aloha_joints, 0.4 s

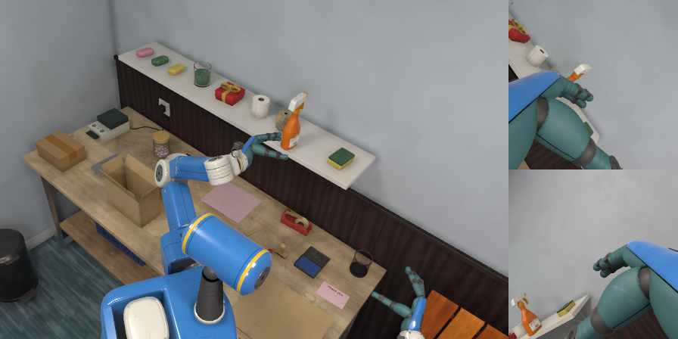R joints 38 40 1 111 -79 46 -133, 547 -110 1383, -16 99 -2, 92 15 35, 96, tips 15 -12 123, 21 106 124, 4 106 125. L joints 1 96 69 136 -115 96 -29, 385 342 1542, 97 -26 1, -26 -96 11, 96, tips 15 12 123, 21 -106 124, 4 -106 125. Torso joints 688. Base. Camera -160 -593 2382, 34 67 -66, 93 -36 10
[0.016, 1.675, 1.211, 2.377, -2.001, 1.682, -0.505, 1.00, 0.015, 0.012, 0.123, 0.021, -0.106, 0.124, 0.004, -0.106, 0.125, 0.668, 0.691, 0.024, 1.938, -1.382, 0.809, -2.326, 1.00, 0.015, -0.012, 0.123, 0.021, 0.106, 0.124, 0.004, 0.106, 0.125, 0.688, 0.000, 0.000, 0.000]

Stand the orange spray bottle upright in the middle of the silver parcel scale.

[0.015, 1.664, 1.211, 2.374, -2.004, 1.679, -0.512, 1.00, 0.015, 0.012, 0.123, 0.021, -0.106, 0.124, 0.004, -0.106, 0.125, 0.673, 0.688, 0.016, 1.938, -1.387, 0.806, -2.323, 1.00, 0.015, -0.012, 0.123, 0.021, 0.106, 0.124, 0.004, 0.106, 0.125, 0.688, 0.000, -0.001, -0.016]
